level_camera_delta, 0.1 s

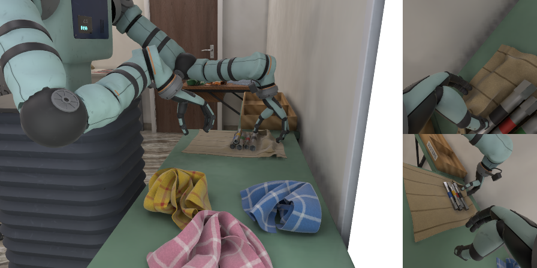R -17 215 752, 9 100 2, 96 -9 27, 39, tips 12 14 104, 18 65 105, 4 65 105. L 196 271 881, -35 94 7, -92 -35 19, 59, tips 12 -3 105, 18 -75 105, 3 -75 105. Base. Camera 297, 0 29 96, 100 1 0

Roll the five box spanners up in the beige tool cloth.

R500500500500500500499t500500500i500500500 L504501500499500497501t500500500i500500500m500500500 B500500500
